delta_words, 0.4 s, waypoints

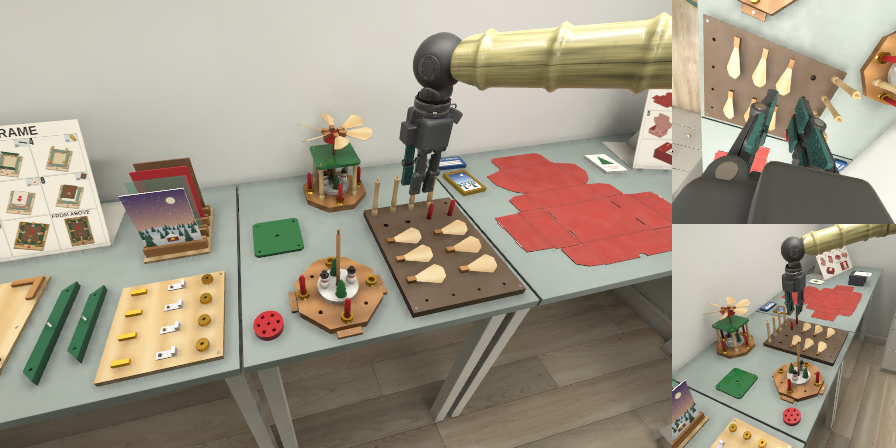R 172 384 581, 0 100 -1, -29 1 96, 26. Camera 574, 0 66 75, 100 0 0

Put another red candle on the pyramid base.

R right 58 down 93 away 78 ccw 4
